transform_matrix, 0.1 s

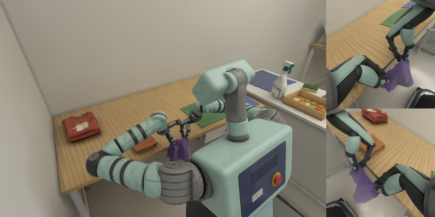R 417 -47 849, -35 29 -89, 94 18 -30, 3, tips 10 32 105, 18 45 106, 4 50 104. L 422 29 850, -39 -24 -89, -90 31 31, 2, tips 17 -28 105, 18 -43 106, 5 -42 103. Base. Camera -162 439 1523, 71 -44 -55, -55 -83 -4
right matrix: -0.069 0.936 -0.346 0.417 0.940 0.177 0.292 -0.047 0.334 -0.305 -0.892 0.849; gripper: 0.003; thumb: 0.010 0.032 0.105; index: 0.018 0.045 0.106; middle: 0.004 0.050 0.104
left matrix: -0.203 -0.900 -0.386 0.422 -0.920 0.311 -0.240 0.029 0.336 0.306 -0.891 0.850; gripper: 0.002; thumb: 0.017 -0.028 0.105; index: 0.018 -0.043 0.106; middle: 0.005 -0.042 0.103
base: 0.000 0.000 0.000

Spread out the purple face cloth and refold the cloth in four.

right matrix: -0.069 0.936 -0.346 0.417 0.940 0.178 0.292 -0.047 0.334 -0.305 -0.892 0.849; gripper: 0.000; thumb: 0.017 0.067 0.085; index: 0.016 0.020 0.093; middle: 0.004 0.041 0.100
left matrix: -0.204 -0.900 -0.386 0.422 -0.919 0.311 -0.240 0.029 0.336 0.306 -0.891 0.850; gripper: 0.000; thumb: 0.018 -0.064 0.085; index: 0.015 -0.019 0.092; middle: 0.004 -0.035 0.099
